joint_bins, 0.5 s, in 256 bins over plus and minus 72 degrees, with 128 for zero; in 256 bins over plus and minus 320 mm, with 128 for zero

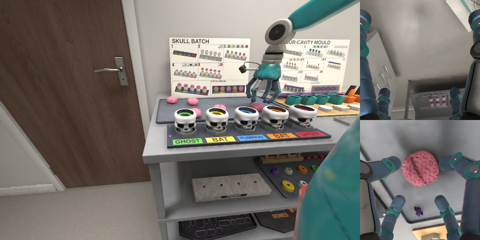R joints 53 114 -83 104 107 -58 97, 285 -612 59, 0 1 -100, -15 -99 -1, 61, tips 0 -37 123, 38 0 123, 0 37 123, -37 0 123. L joints 91 88 -69 110 -69 99 -46, 396 370 265, 0 0 -100, 0 -100 0, 126, tips 0 73 123, 73 0 123, 0 -73 123, -73 0 123. Torso joints 472. Base. Head -41 29. Camera 144 -60 213, 66 -58 -48, -66 -75 0

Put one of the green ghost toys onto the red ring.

138 138 108 128 132 133 76 69 128 134 128 122 128 128 128 122 128 134 128 128 128 128 128 128 128 128 128 255 128 128 128 128 128 128 128 128 128 128 128 128 129 128 128 128 128 128
